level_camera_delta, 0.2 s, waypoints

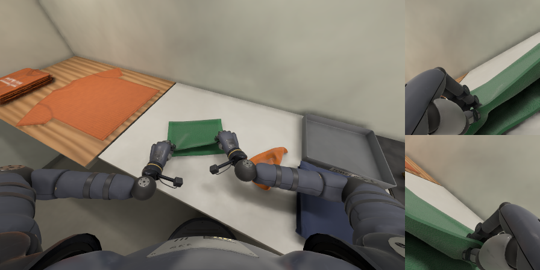R 72 518 379, -21 79 58, -16 -61 77, 0, tips 14 40 125, 22 51 126, 5 51 127, -12 47 122, -28 49 110. L -137 522 330, 13 79 60, -5 61 -79, 0, tips 15 -47 123, 22 -56 127, 5 -48 122, -12 -47 121, -28 -49 109. Base. Head 0 52. Camera 566, 0 78 62, 100 0 0

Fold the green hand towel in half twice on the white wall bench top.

R500502499501502500500t506540478i497477489m500487492l500500500 L501502498501498500500t505469482i497525488m500503499r500499501l500500499 B500500500
